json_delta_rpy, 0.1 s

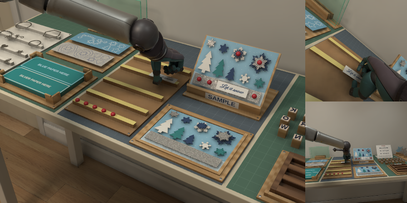R 564 -427 11, 5 -2 -100, 93 -35 5, 18, tips 17 24 107, 17 70 108, 6 43 74, -10 40 66, -22 39 60. Base. Camera -425 -612 644, 80 18 -58, 21 -98 -2

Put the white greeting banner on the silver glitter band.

{}
